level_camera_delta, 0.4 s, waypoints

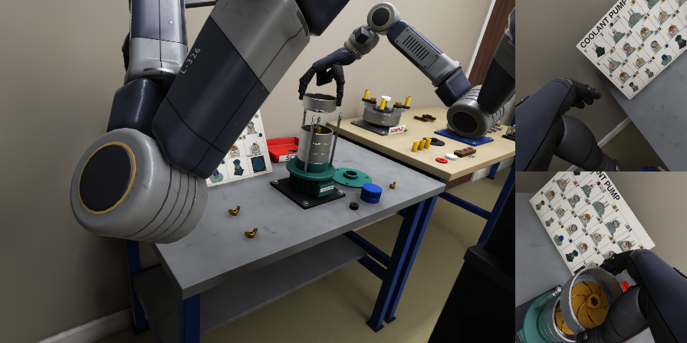R 190 196 896, -1 100 -1, -91 -1 42, 86, tips 16 -2 125, 24 99 125, 6 99 125, -10 43 56, -22 42 51. L -162 155 590, 0 100 0, 41 0 -91, 96, tips 15 12 123, 21 -106 124, 4 -106 125, -13 -107 122, -28 -104 102. Base. Camera 491, 4 43 90, 100 -8 0

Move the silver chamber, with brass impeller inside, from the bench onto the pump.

R507522510500500500485t503562488i497465500m500469496r500500500l501499500 L500500500500500500500 B500500500
